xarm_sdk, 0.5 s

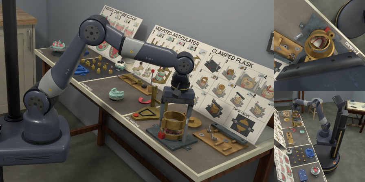R 549 -207 83, -1 -1 -100, -98 21 1, 89. Base. Camera 77 -1269 690, 26 88 -41, 97 -24 10
arm.set_servo_cartesian([549.1, -206.8, 82.7, 179.3, -0.7, -102.1])
arm.set_gripper_position(690)
base.move(0.0, 0.0, 0.0)

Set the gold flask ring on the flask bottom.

arm.set_servo_cartesian([548.3, -206.7, 73.3, 179.3, -0.3, -102.1])
arm.set_gripper_position(614)
base.move(0.1, 0.1, 0.0)
